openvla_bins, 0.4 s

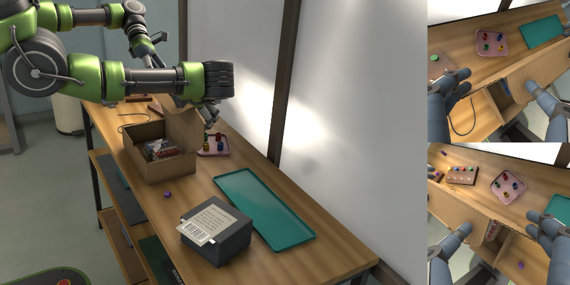R -52 -77 1083, 0 39 92, 83 52 -22, 80, tips 0 -49 145, 12 48 147, -12 48 147. L -154 -180 1247, 47 87 16, -9 23 -97, 81, tips 0 49 146, 12 -49 147, -12 -49 147. Base. Camera 682, 3 -86 -51

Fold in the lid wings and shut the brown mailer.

116 128 129 126 173 160 159 128 128 128 128 128 128 128 128 128 121 133 120 127 77 104 164 128 128 128 128 128 128 128 129 128 128 128 128
